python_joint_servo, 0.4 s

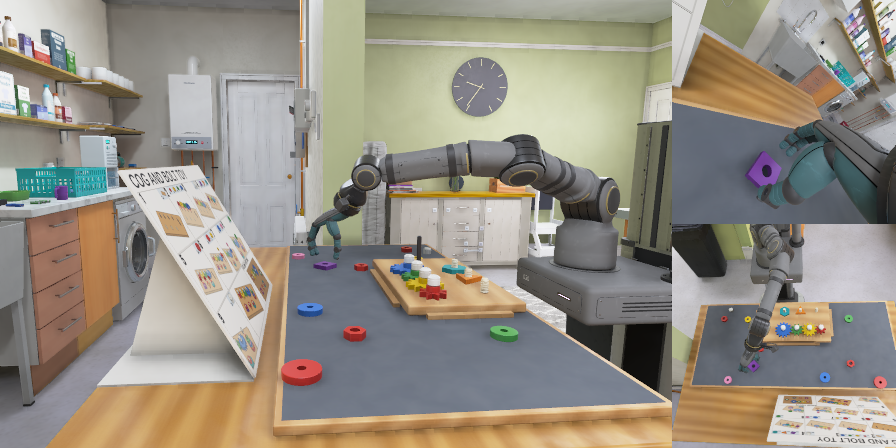R joints -30 67 -61 56 34 49 35, 678 -35 48, 0 0 -100, 72 -69 0, 53, tips 13 7 104, 18 73 106, 3 73 105. Torso joints 533. Base. Camera 754 986 265, -10 -98 -14, -100 10 1
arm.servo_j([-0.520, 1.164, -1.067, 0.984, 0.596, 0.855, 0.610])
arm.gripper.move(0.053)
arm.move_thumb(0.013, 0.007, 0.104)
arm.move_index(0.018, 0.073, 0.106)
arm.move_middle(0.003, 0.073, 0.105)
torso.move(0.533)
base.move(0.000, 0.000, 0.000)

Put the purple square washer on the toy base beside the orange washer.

arm.servo_j([-0.522, 1.196, -1.052, 1.003, 0.608, 0.810, 0.616])
arm.gripper.move(0.052)
arm.move_index(0.018, 0.072, 0.106)
arm.move_middle(0.004, 0.072, 0.105)
